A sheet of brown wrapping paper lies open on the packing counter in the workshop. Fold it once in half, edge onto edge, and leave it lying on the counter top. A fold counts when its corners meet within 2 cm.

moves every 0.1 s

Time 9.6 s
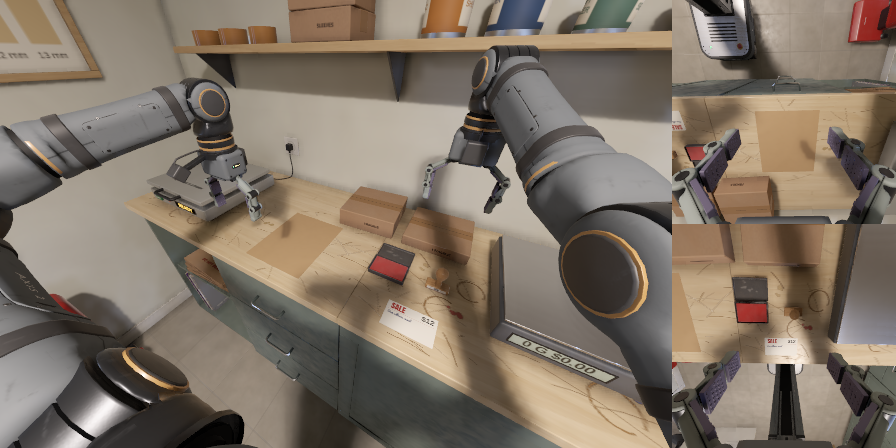C537 R561562351500600500587500450106e553528273 L441573359500600500414500550106e393532294

R500500496 L500499498500500500495
L503505503501505500500
L507516511503513499491
L511525519504520498500
L513529523504523498494
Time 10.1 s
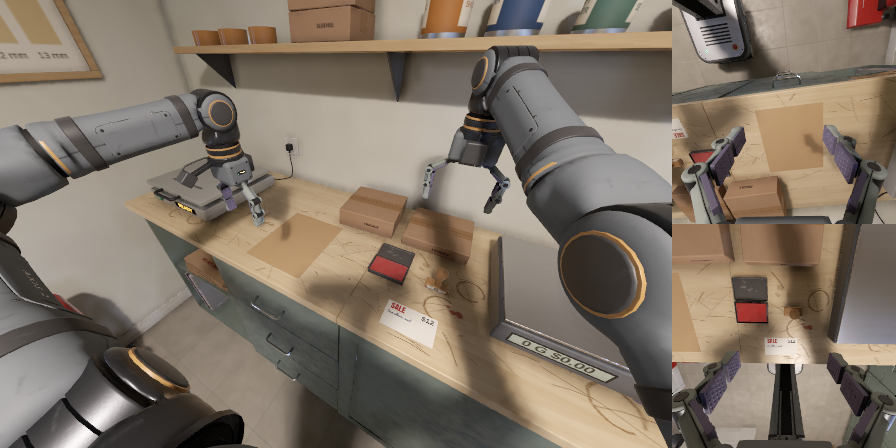C537 R561563351500600500587500450106e553528273 L444578363501600502422500562096e395530296

L513528525504524499500
L514527525504525499495
R501499496 L514525525505525499500
L514524525504525500495
L514522525504525500500
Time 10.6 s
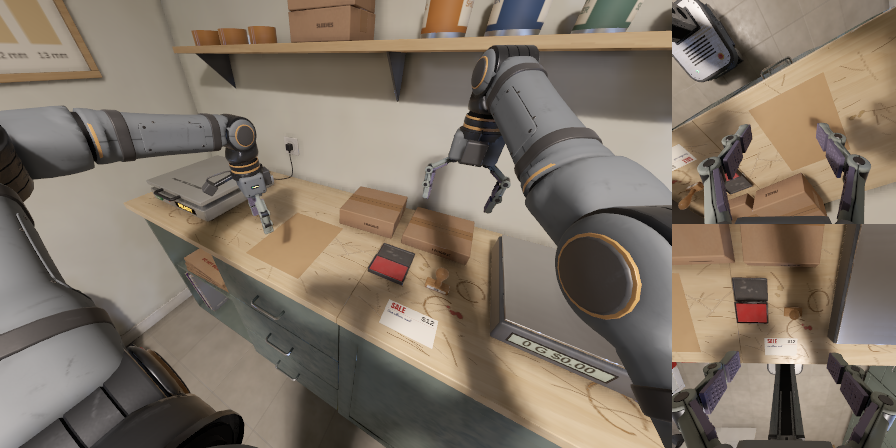C537 R561562351500600500587500450106e553529273 L449590374503600505447497585083e404520300

L515521525504525501495
L515519525503526501500
L515517525503526501495
L514515526502525501500
L514514526502525501495
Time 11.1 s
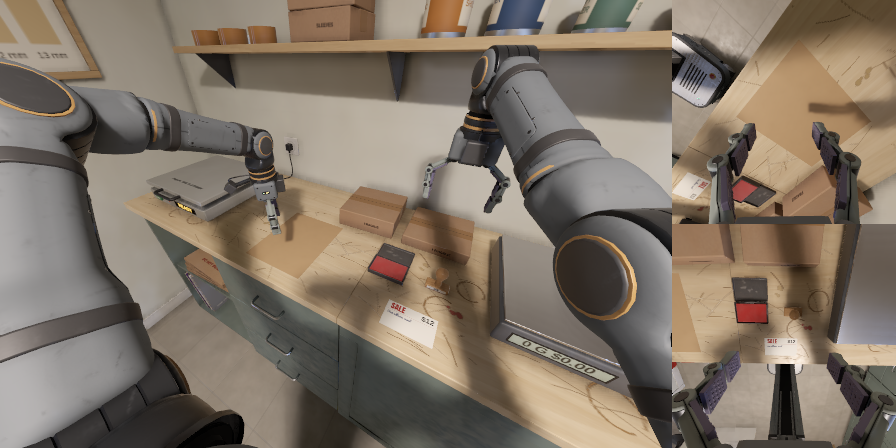C537 R561562351500600500587500450106e553530273 L455598384504600506480495598073e420514309

L514513526501525502500
L515512525501525502495
L515511526500525502500
L515510526500525502495
Re499496498 L513509524500524502500
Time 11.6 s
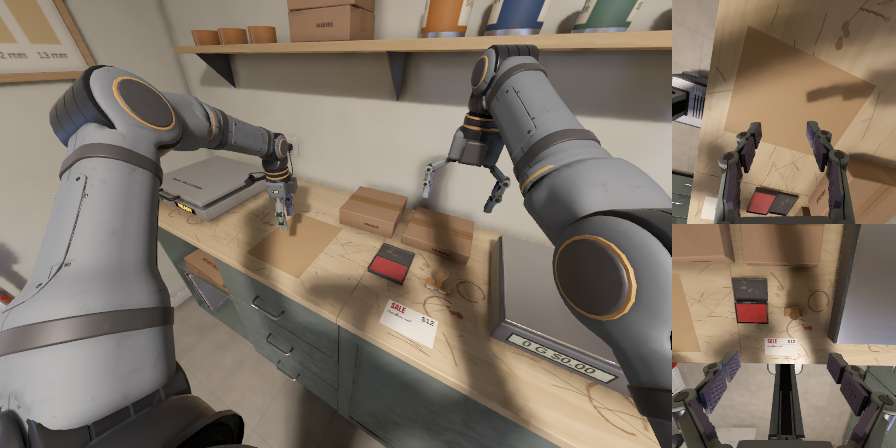C537 R561562351500600500587500450106e553530273 L460603395503600504516495599060e436516318

L510506516500518501500
L505502508
hold
hold
hold
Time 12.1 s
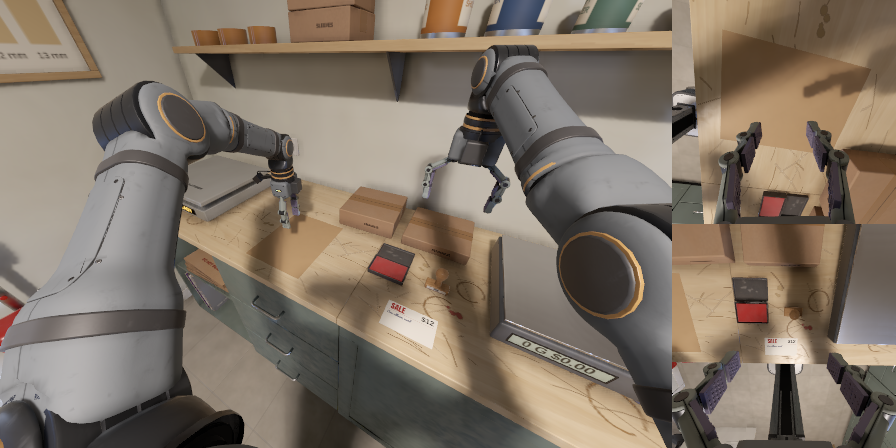C537 R561562351500600500587500450106e553529273 L462605399503600504528496596060e443519321

hold
hold
hold
hold
L500497496
hold
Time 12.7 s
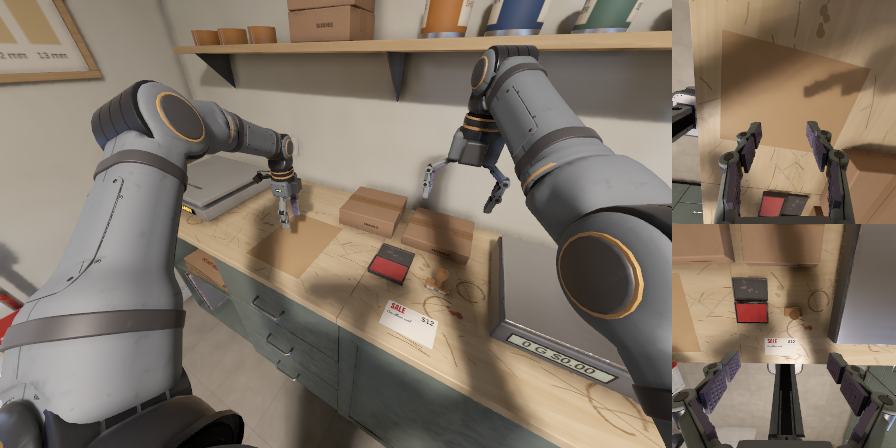C537 R561563351500600500587500450106e553529273 L462604399503600504528495596060e442519321

hold
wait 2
L501498498
R500496496e500497500 L501495498e503499502
R500491495e500491500 L500489498e503494502
R500484495e500485500 L500483498e503487502
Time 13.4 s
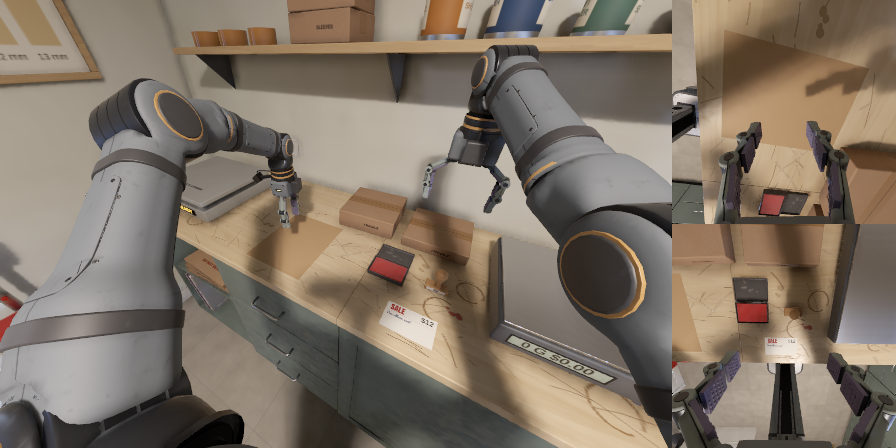C537 R561562351500600500587500450106e553529272 L462604398503600504528495596060e442519321

R500478495e501480501 L500477497e503481502
R500472496e501479502 L500471497e503476502
R500467496e502480503 L500466498e503473501
R501465496e503480504 L500463498e503471501
R500466496e502478503 L500464498e503471501
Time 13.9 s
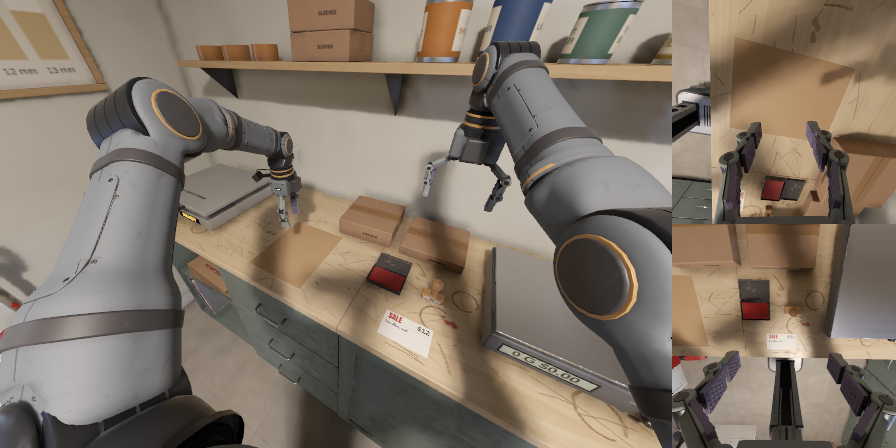C537 R561561351500600500587500450106e553531273 L462603398503600504527495596060e442519321

R500467496e501475502 L501465498e503472501
R500469495e501473501 L501468498e503473502
R500470495e500471500 L500469498e504473502
R500470495e500471500 L500469498e503473502
R500470496e500471500 L500469498e503473502
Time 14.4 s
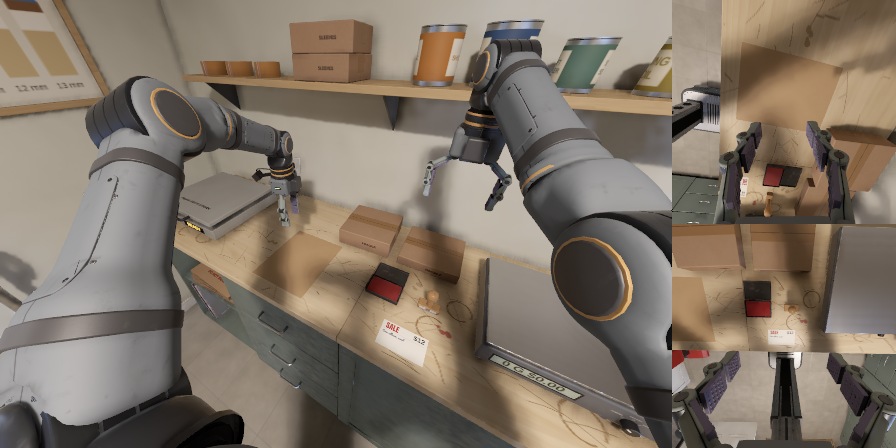C537 R561561351500600500587500450106e553532273 L462603398503600504528495596060e442519321

R500468496e501472500 L500467498e503473502
R500469496e501472500 L500468498e503473502
R501470495e501471500 L500468498e503473502
R501470495e501471500 L500468498e503473502
R501471496e500471500 L501469498e503473502
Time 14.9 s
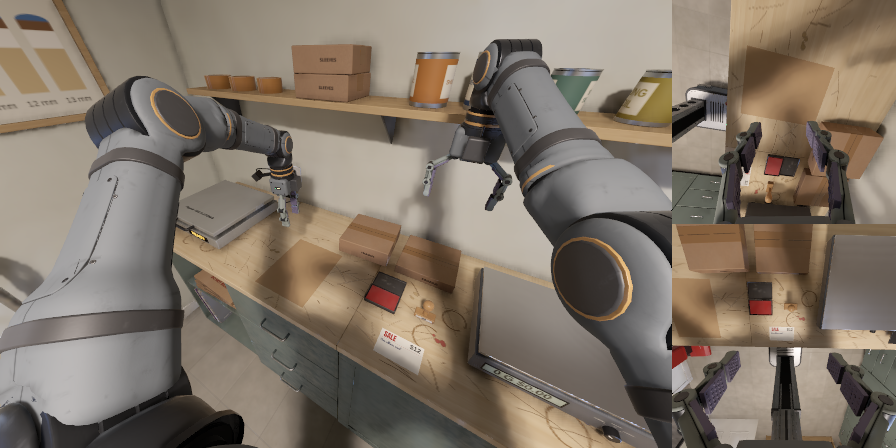C537 R561561351500600500587500450106e553530273 L462602398503600504528495596060e442518321

R500470496e500471500 L501469498e504473502
R500470496e500471500 L501468497e503473502
R500469495e500471500 L500468497e503473502
R500469495e500471500 L500468497e503473502
R500470495e500471500 L500470498e503474503
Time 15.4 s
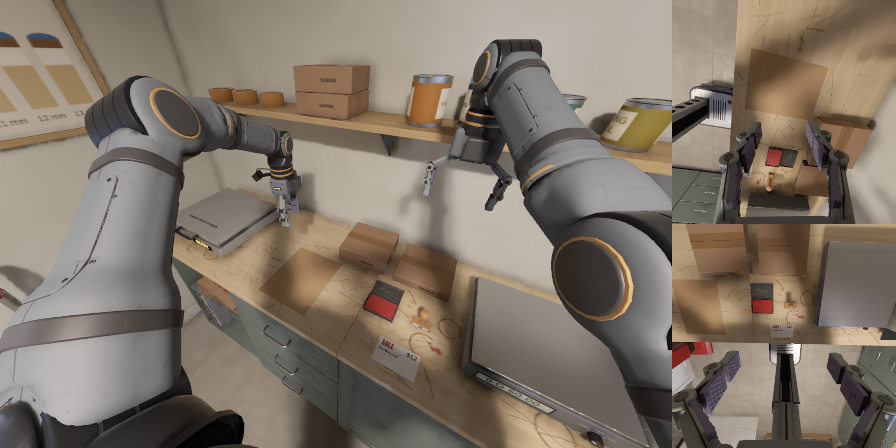C537 R561561351500600500587500450106e553532273 L462603398503600504528495596060e442519320

R500473495e500468499 L500472498e504475503
R500478495e499466498 L500477498e504478504
R500484495e499474498 L500483498e504484503
L500490497
hold
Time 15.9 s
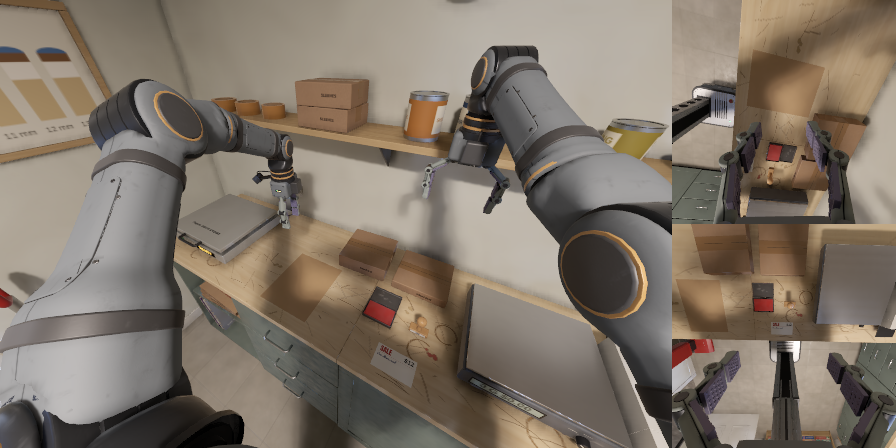C537 R561563351500600500587500450106e553528272 L462604398503600504528495596060e442519321

hold
hold
hold
L499497497
L496494497500499500500
L489490497500497500500
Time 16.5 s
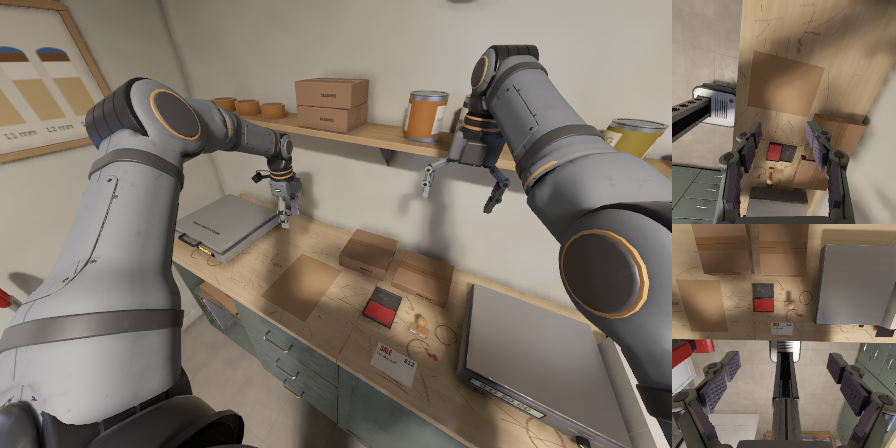C537 R561562351500600500587500450106e553528272 L461604398503600504527495596060e441518321

L480484496500493499500
L471479495500490499500
L463476492500487498500
L456474489499485498500
L451473485499482497500
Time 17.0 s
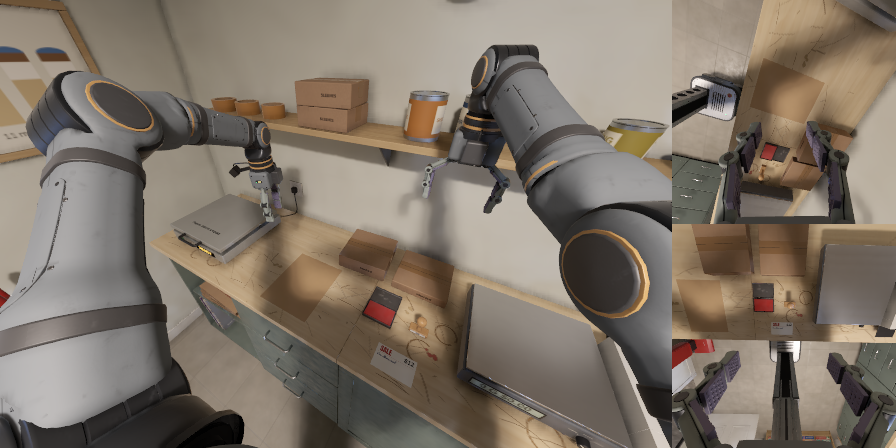C537 R561562351500600500587500450106e553528272 L448595396505600504511495599060e430517316

L447475482498480496500
L446478478497478495500
L447483475496477494500
L451490472495476493500
L457497471494476493500
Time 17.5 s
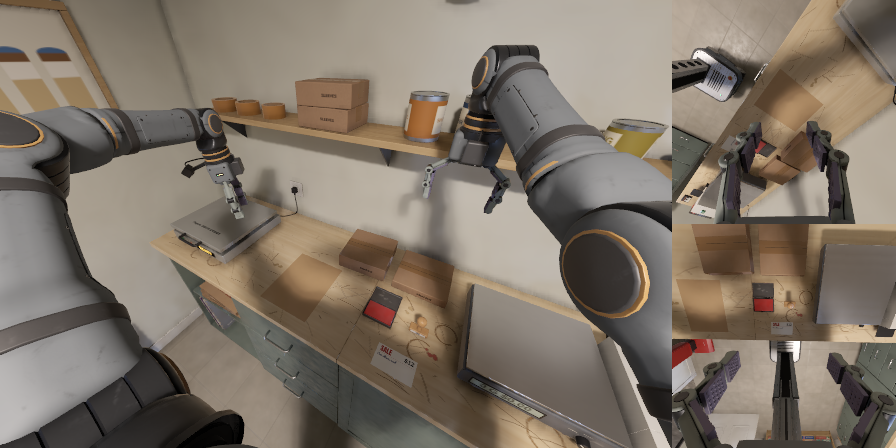C537 R561562351500600500587500450106e553528272 L427588388513599503480500598060e408523307

L465505472494476493500
L473513476494479493500
R501500496 L479525485497486494500
L483538495500494496500e485568500
Re500503500 L488551504502501499500e496572505
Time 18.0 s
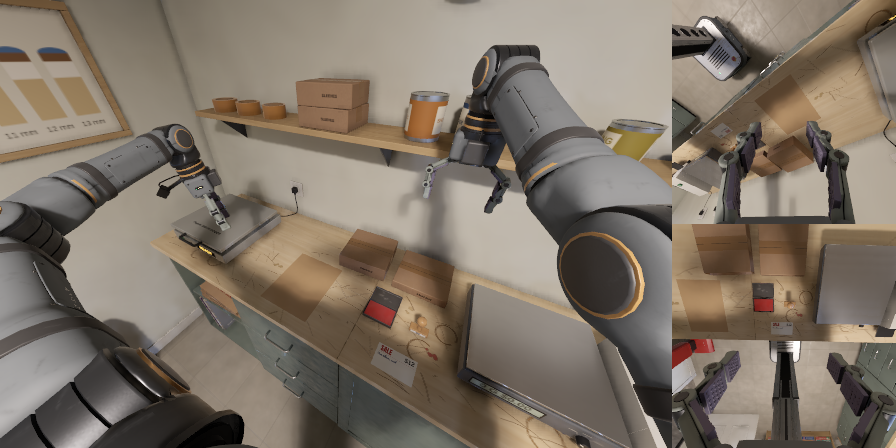C537 R561562351500600500587500450106e554529273 L416597383522598502459507591060e394548301

L493564510504508501500e505573508
L499574512505514504500
L507579513505518505500
L518580512505521507500
L530577511504523507500
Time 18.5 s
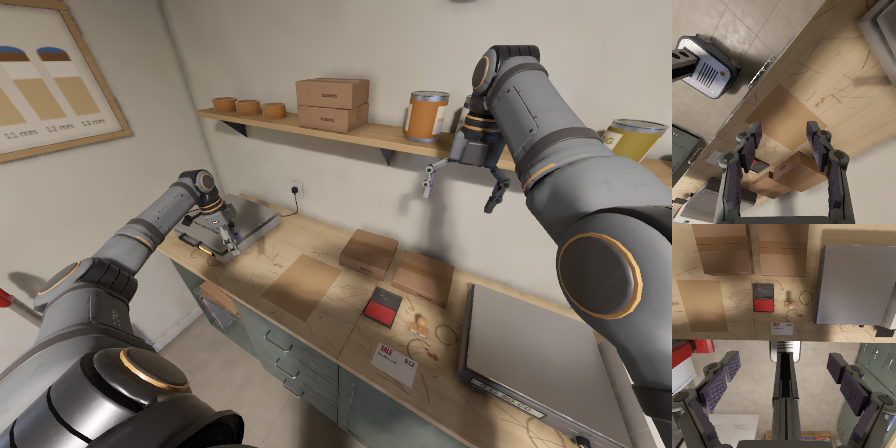C537 R561562351500600500587500450106e554529273 L418627389519598504479500598060e399577305

L542572508503525507500
L550564507502525507500
L557556505502526507500
L560547503501525507500
L562539501501525507500
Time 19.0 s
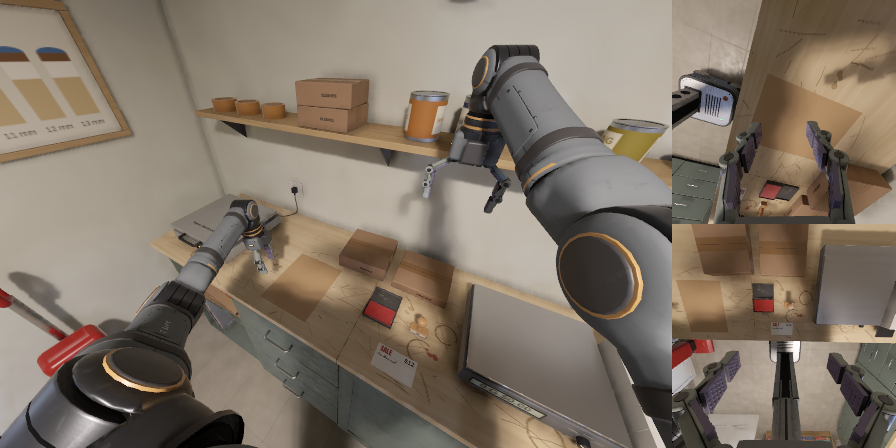C537 R561562351500600500587500450106e553529272 L438652392511599500514498599060e419598310

L561530500501523507500
L558523499501522506500
L553516498501519505500
L547511497501517505500
L539507497501514504500
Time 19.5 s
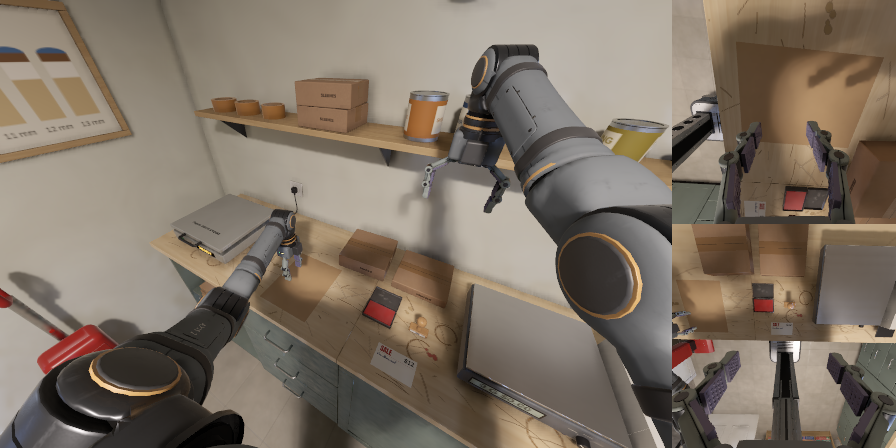C537 R561562351500600500587500450106e553529272 L460661393502600499542500591060e439606313

L531504497501511503500
L522501497501508502500
L513500497
hold
hold
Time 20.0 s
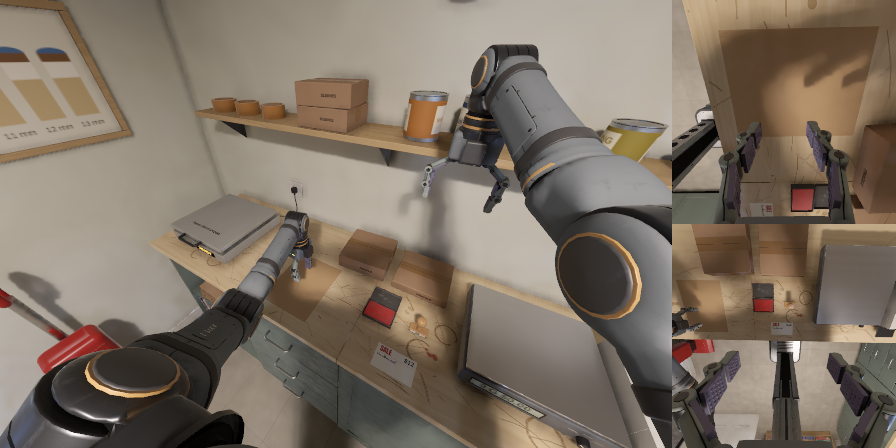C537 R560562351500600500587500450106e553529273 L467662392500600500550500587060e446607313

hold
L501522498500500500495
L502545499
L503558498500501500500
L502554499
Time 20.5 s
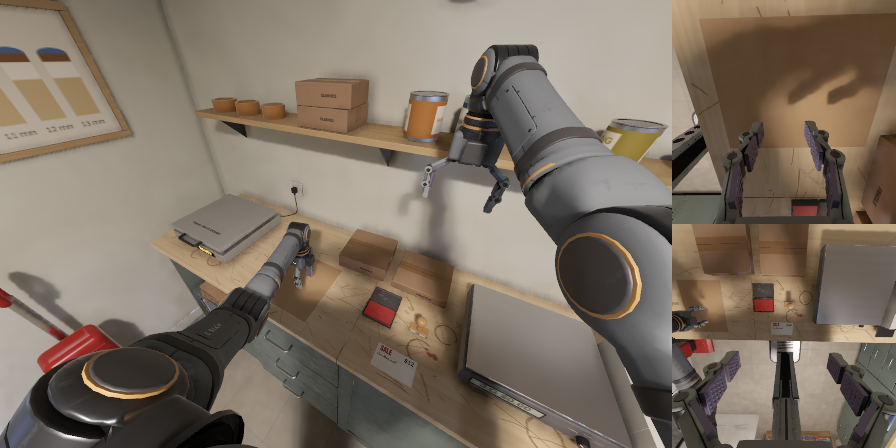C537 R561562351500600500587500450106e553529273 L468676393500600499550501586055e450607314

L502542498
L501531498
L500521497
L500513497
L500507497
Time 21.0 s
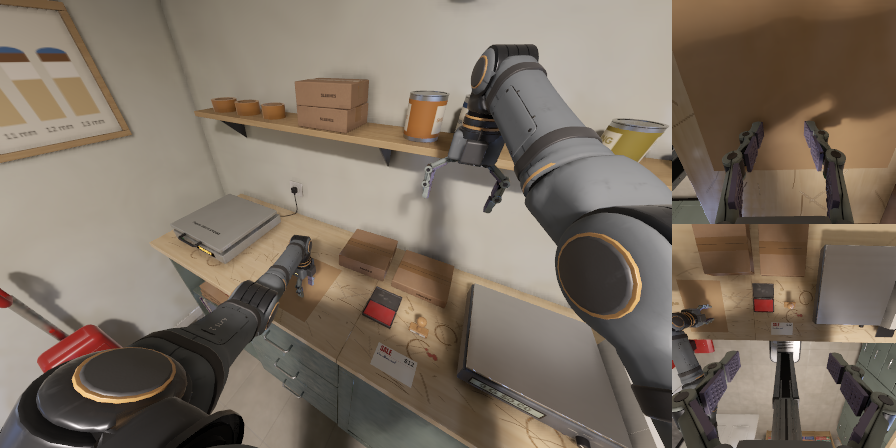C537 R560562351500600500587500450106e553529273 L468687393500600500551500586055e455604316

L500503497
hold
hold
hold
hold
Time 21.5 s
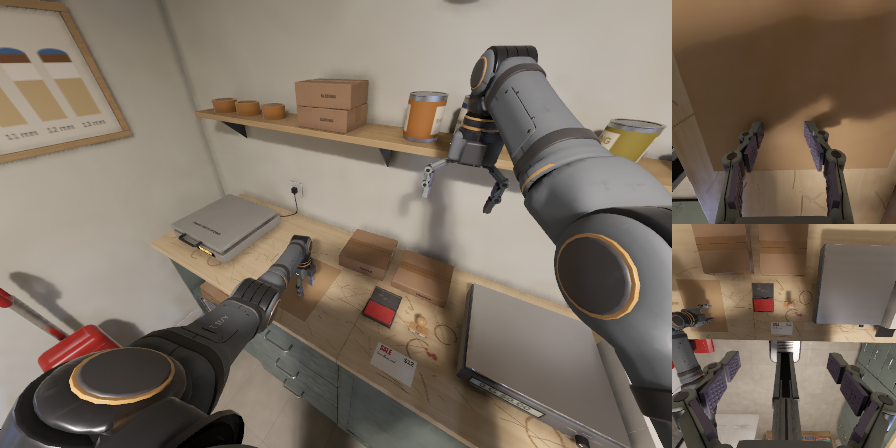C536 R560563351500600500587500450106e553529273 L468687394500600500551500586055e455603317

L501504493
L504504489
L508505479
L512505468
L516505457
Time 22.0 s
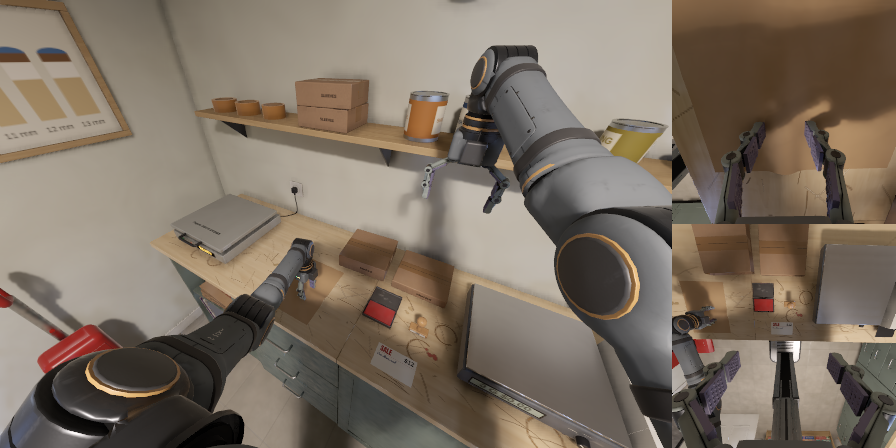C537 R560563351500600500587500450106e553529273 L470687388500600501551499586055e453610311

L519504449
L521504444
L522504443
L520504446
L519504451
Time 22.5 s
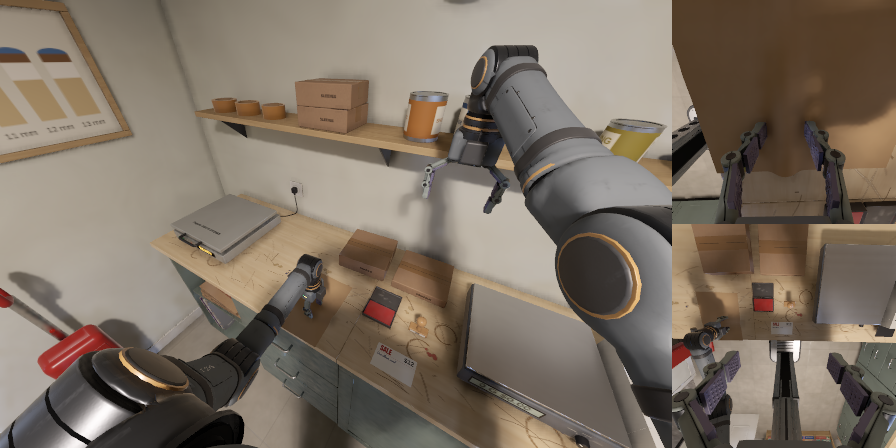C536 R561562351500600500587500450106e553529273 L479687368500600502551498586055e446623294

L515504460
L512503469
L507495479
L503485489
L500473503
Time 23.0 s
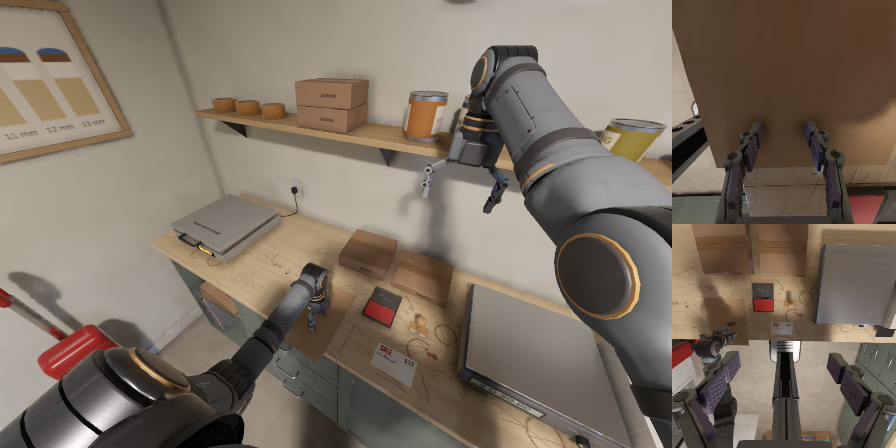C537 R560563351500600500587500450106e553529273 L482685359500600501551500586055e445626285

L498464516
L497458531
L497457541
L498467534
L499481520
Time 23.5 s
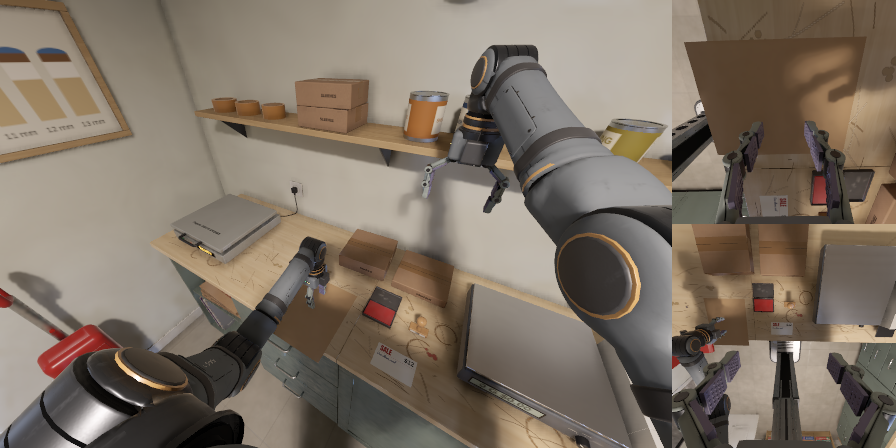C537 R560562351500600500587500450106e553529273 L481670371500600500551500586055e447621296

hold
hold
hold
hold
L500520501
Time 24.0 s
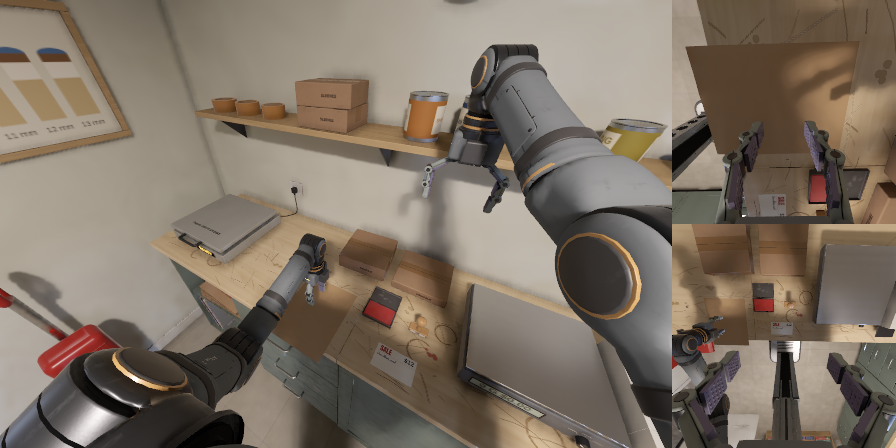C537 R560562351500600500587500450106e553529273 L481670373500600500551500586055e447620298

L499540503
L499548503
L500542502
L500530500
L500521498
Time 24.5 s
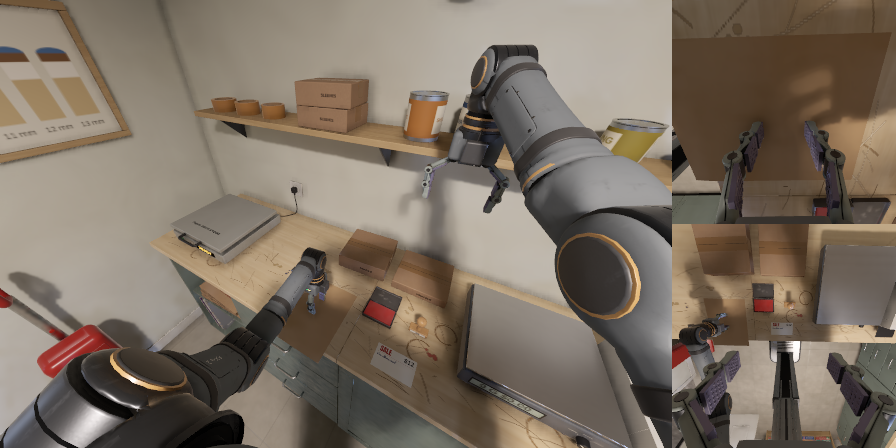C537 R560562351500600500587500450106e553529272 L481686374500600499551501586055e451620298

L499512495
L497505493
L493505486
L490504480
L485504472
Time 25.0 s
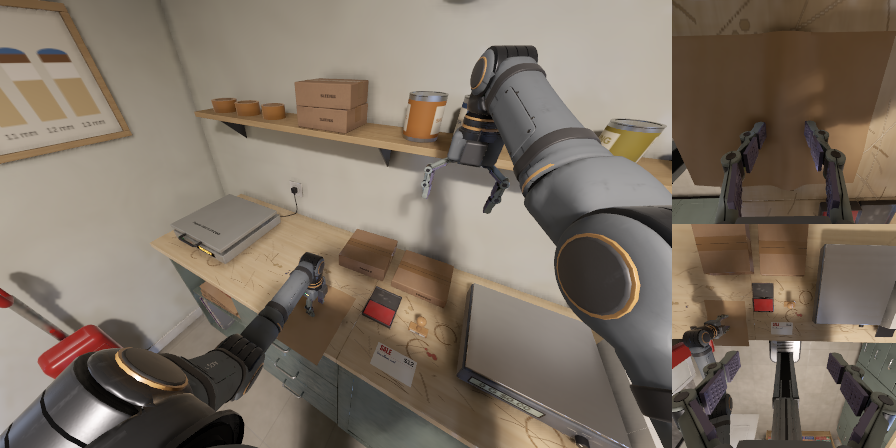C537 R560563351500600500587500450106e553529273 L479687371501600501551499586055e448622296

L482504465
L479504460
L478504457
L479504459
L481504463
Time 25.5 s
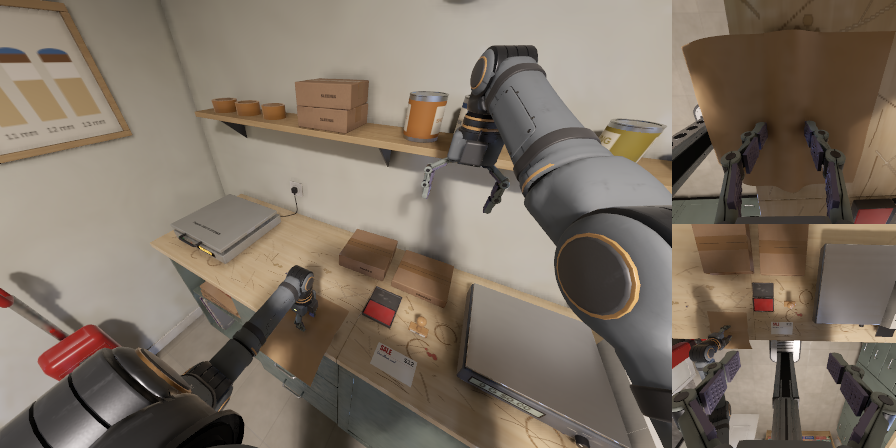C536 R560562351500600500587500450106e553529273 L472687357501600502551498586055e435625284

L485504470
L489504478
L492505486500500499500
L495506491503500498506
L496508493508500495500
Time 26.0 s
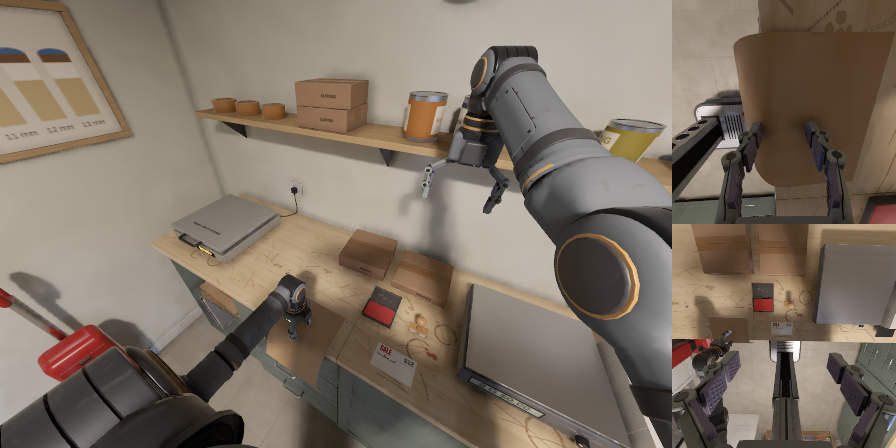C536 R560563351500600500587500450106e553529273 L468688350503600505551494586060e427624278

L496509494512499493500
L497509494516500491500
L497509494518500489500
L497510494519500489500
L497509495519500489500
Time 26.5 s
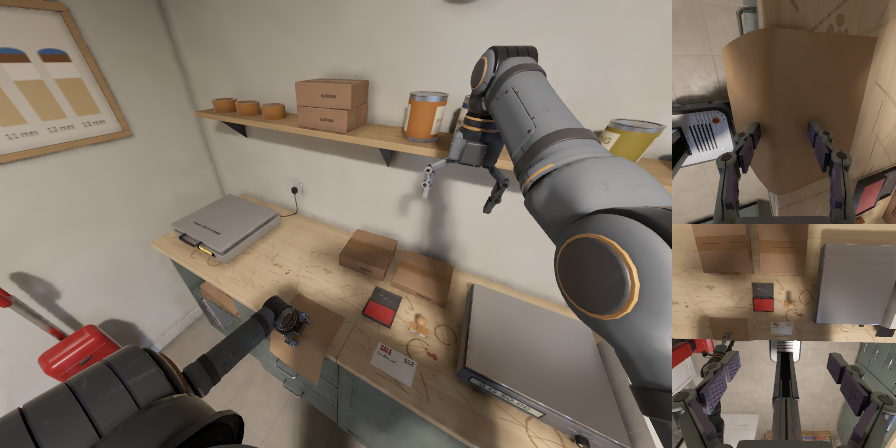C536 R561562351500600500587500450106e553529273 L468690350517594529548466581063e415620268

L498509495518500489500
L498508496517500490500
L499508497516500490500
L499507498516500490500
L500507499517500490500
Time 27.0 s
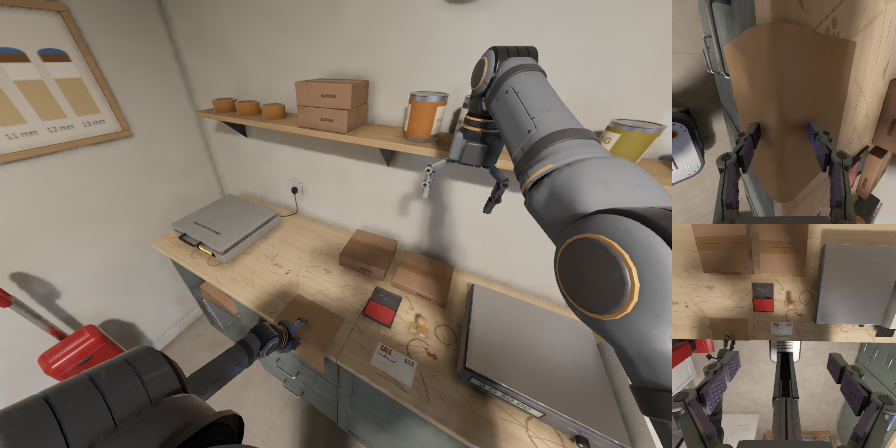C536 R561563351500600500587500450106e553529273 L468693349531580551540440569063e408617258

L500507499516500491500
L500505499512499494500
hold
L500502498502500499500
L500501498
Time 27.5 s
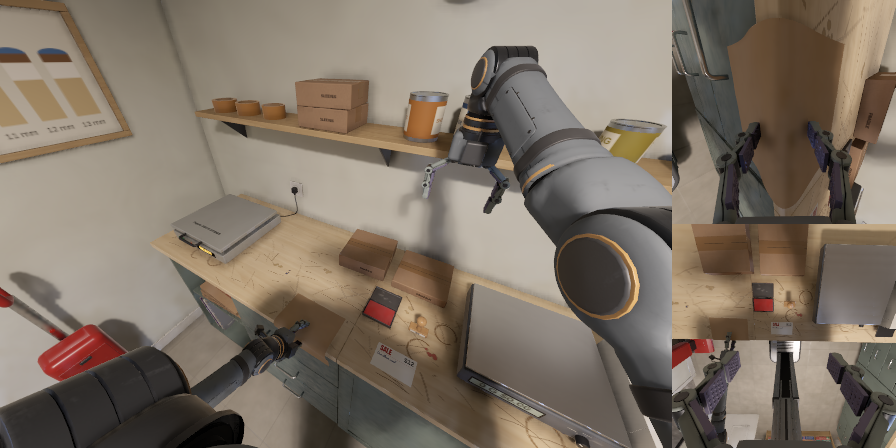C536 R561563351500600500587500450106e553529273 L468694350536570562535429561063e409617253

hold
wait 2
L499500497499500500493
L499499497499500500490
L498498496
L498498496499499501490
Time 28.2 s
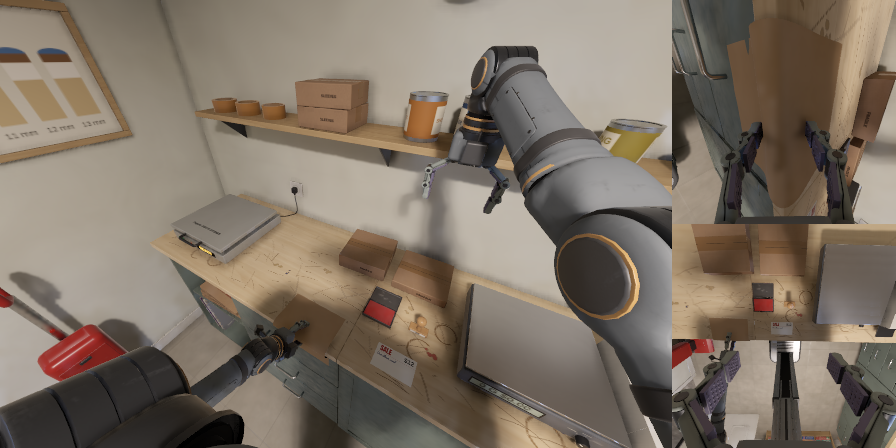C536 R561563351500600500587500450106e553529273 L468694349537569562535428560055e408616253

L497500495
L497500495499500501493
L497500495499500501500
L497500495
L498499496498500501494
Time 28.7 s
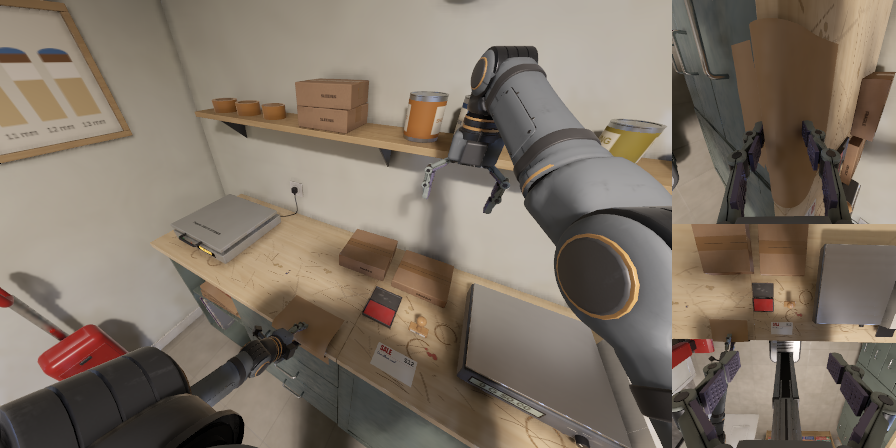C536 R561563351500600500587500450106e553529274 L467693348537569562535428560048e407615253

L498499497498500501490
L499499498
L499499498499500501490
L500498499
L500498499499500501490
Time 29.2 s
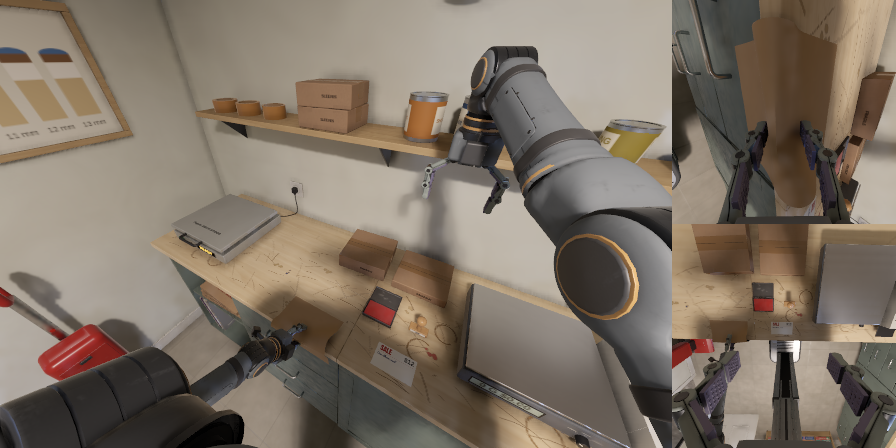C536 R561562351500600500587500450106e553530274 L467692347537570562535428560042e406614253

L500497499499500501490
L500498499499500501490
L500498499
hold
hold
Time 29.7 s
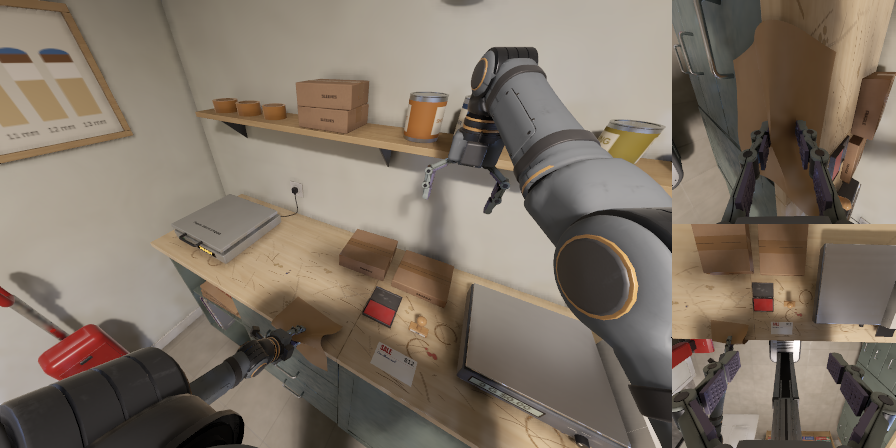C536 R561563351500600500587500450106e554530274 L466691347536571561535429561031e404613253

hold
hold
hold
L501501502500500500505
L502502502
L503503503500500500508
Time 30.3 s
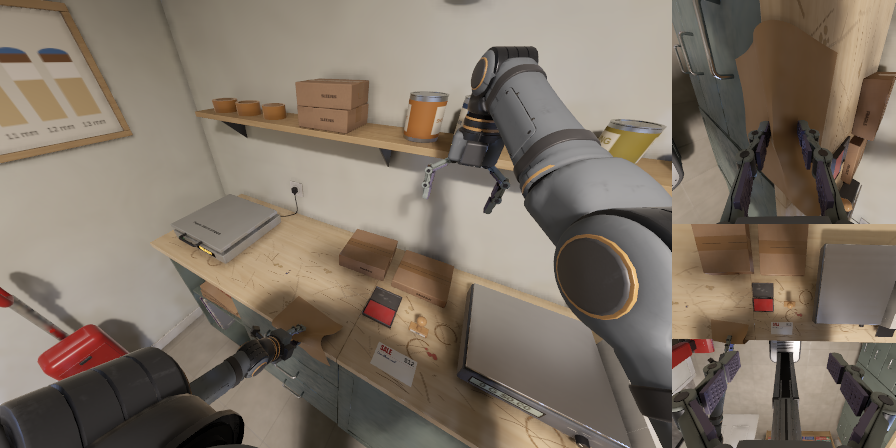C536 R561563351500600500587500450106e553530274 L466692347536571561535429561039e404613253

L503502502
L502501501501500500504
L502502502
L501502501500500500503
hold
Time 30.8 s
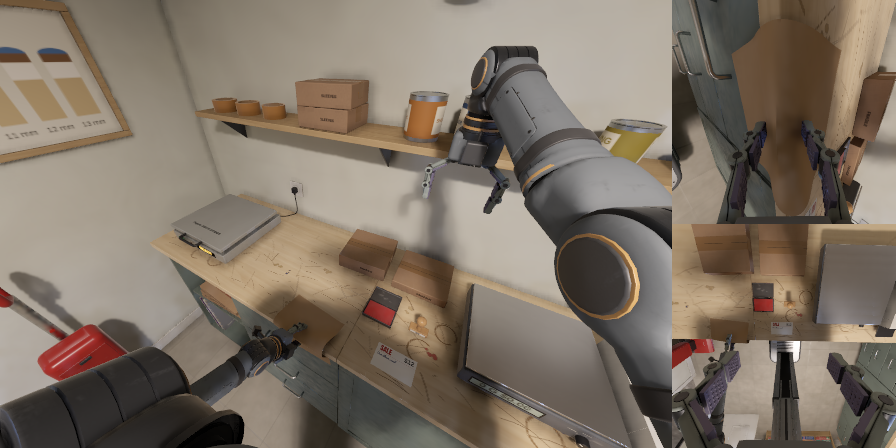C536 R561563351500600500587500450106e553529273 L467693348536570561535429561048e406615253

L501501500500500500504
L501502500
L502501500500500500503
L501502500
L501501501500500500504
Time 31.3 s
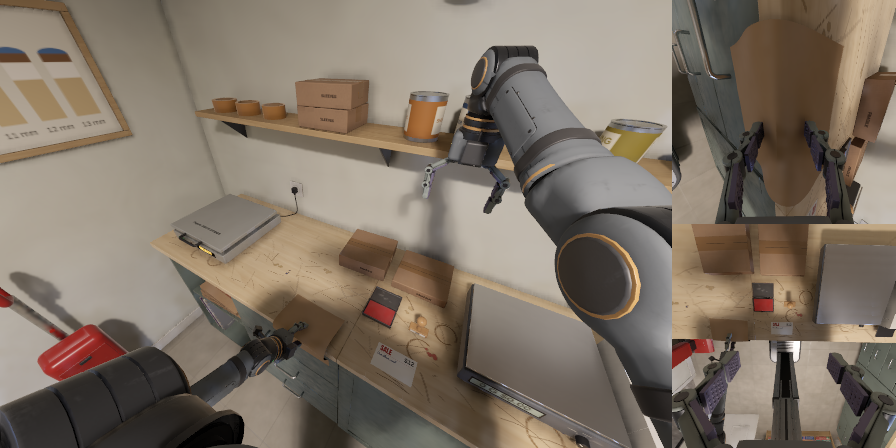C536 R561562351500600500587500450106e553529273 L467694348536571561535429561056e407615253

L501502501
L502502501500500500503
L502502501
hold
L501501500
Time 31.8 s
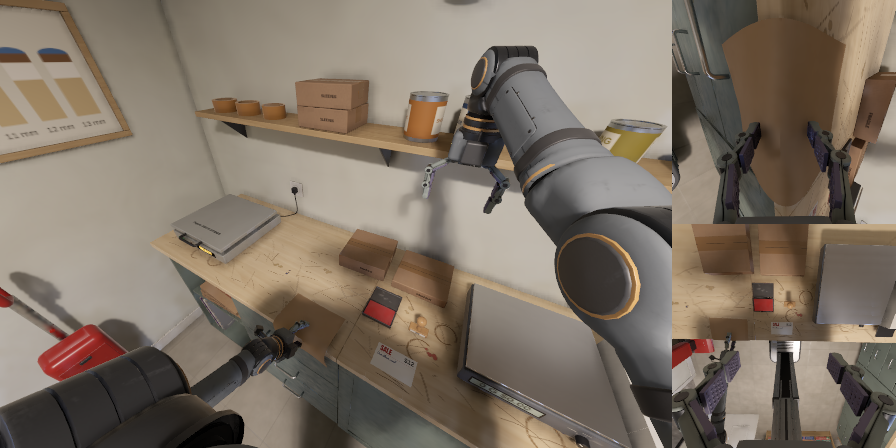C536 R561562351500600500587500450106e553529273 L468694349536570561535429561062e408616253

hold
hold
hold
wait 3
L500498498493500505500
L499496498486500509500
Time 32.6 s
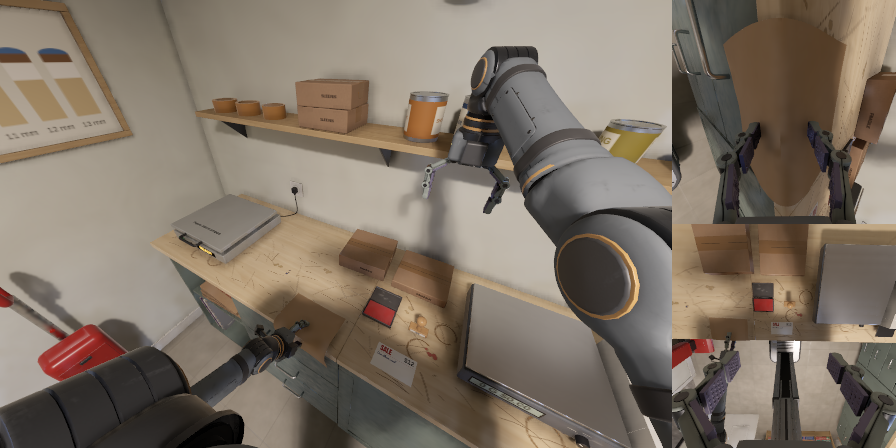C536 R561563351500600500587500450106e553529274 L468694349535572559536431563063e409617254

L499495497483500511500
L499496497484500510500
L499498498488500507500
L499500498492500504504
L500502499496500502500
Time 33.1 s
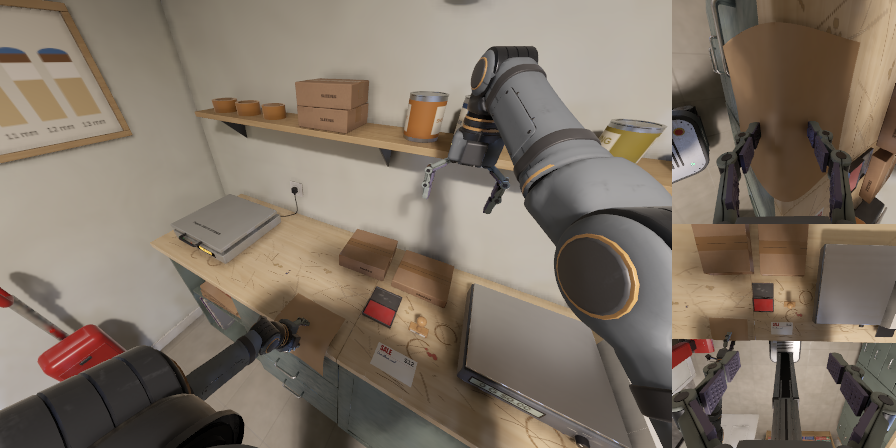C536 R561563351500600500587500450106e553529273 L467692349527584546542446573063e408617259

L500504499500500500500
L500506500504500498500
L500507500508500496500
L501508501513500493500
L502506502516500491500
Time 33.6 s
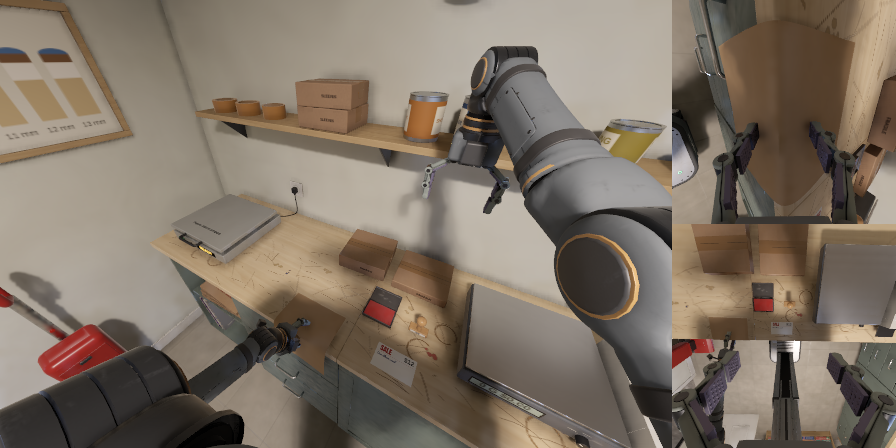C536 R561563351500600500587500450106e553529274 L468694350532577555539437567068e409617257

L501505500512500493500
L500503499507500496500
hold
L500501498500500500497
L500501498500500500509
